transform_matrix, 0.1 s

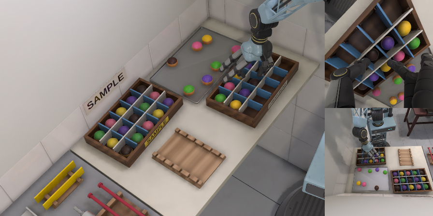R 518 -167 90, 11 9 -99, 79 60 14, 47, tips 0 -37 176, 30 116 165, 0 33 178, -30 115 164. Base. Camera 39 1065 1508, 39 -51 -77, -87 -48 -13
matrix: -0.606 0.787 0.115 0.518 0.796 0.599 0.089 -0.167 0.001 0.145 -0.989 0.090; gripper: 0.047; thumb: 0.000 -0.037 0.176; index: 0.030 0.116 0.165; middle: 0.000 0.033 0.178; ring: -0.030 0.115 0.164
base: 0.000 0.000 0.000

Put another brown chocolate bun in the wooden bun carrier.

matrix: -0.606 0.767 0.210 0.531 0.796 0.584 0.161 -0.159 0.001 0.265 -0.964 0.093; thumb: 0.000 -0.036 0.176; index: 0.030 0.123 0.159; middle: 0.000 0.034 0.178; ring: -0.030 0.123 0.158
